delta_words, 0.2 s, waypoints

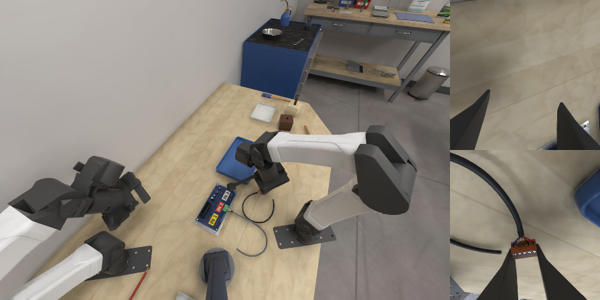R 142 604 324, 36 92 15, -35 -1 94, 24. L -306 511 277, 9 90 43, 75 -35 57, 75. Camera 1442, 0 76 65, 100 0 0

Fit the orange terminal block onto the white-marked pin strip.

R up 3 tipaway 0 close 10
